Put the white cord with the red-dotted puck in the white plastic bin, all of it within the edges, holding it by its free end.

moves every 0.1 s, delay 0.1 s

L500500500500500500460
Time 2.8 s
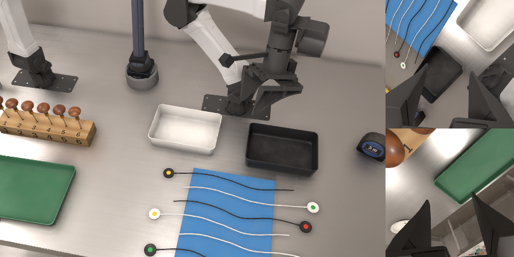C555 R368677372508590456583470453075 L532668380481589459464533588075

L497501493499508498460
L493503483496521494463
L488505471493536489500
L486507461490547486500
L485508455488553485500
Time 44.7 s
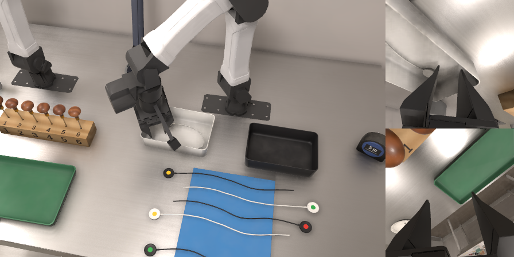C555 R368677372508590456583470453075 L481699387496595532409510459036

L505464505499497500500
L501456500498491501500
L497453495497476503500
L496455492496460504539
L495461487496447504500
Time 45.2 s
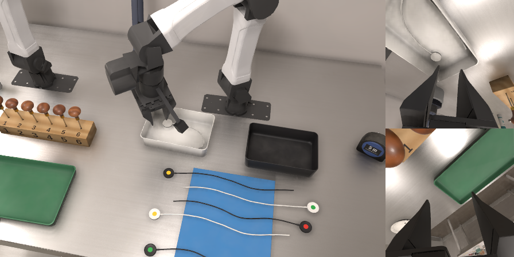C555 R368677372508590456583470453075 L482685388491595530417509445041

L495467484497440504500
L493475480497438505500
L492481479496439506500
L492485479495442505500
L493488481495446505500
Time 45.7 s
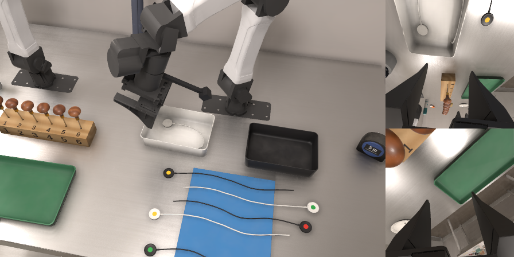C555 R368677372508590456583470453075 L480674381469595508487504401075

L495492484496452504500
L496495488496461504500
L498498492497474503500
hold
hold
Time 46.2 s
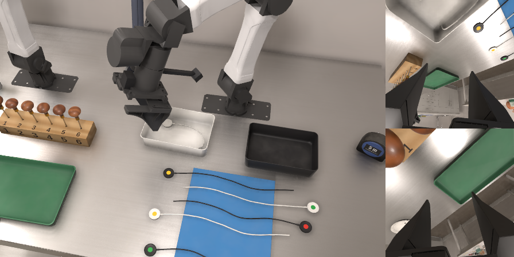C555 R368677372508590456583470453075 L478672376466593484544500410075

hold
hold
hold
hold
hold
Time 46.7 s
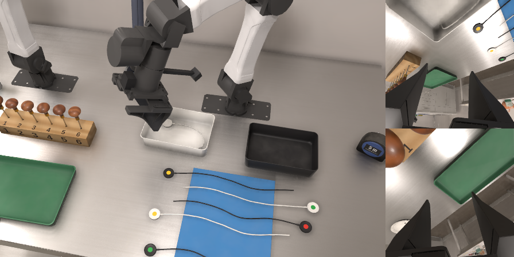C555 R368677372508590456583470453075 L478672376466593483546500411075

hold
hold
hold
hold
hold
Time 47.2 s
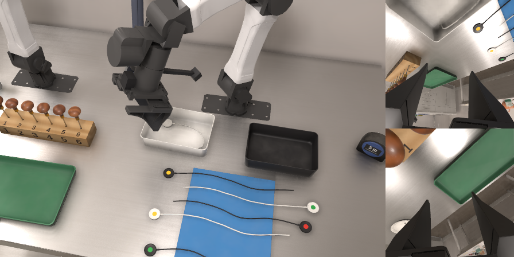C555 R368677372508590456583470453075 L478672376466593483546500411075

done
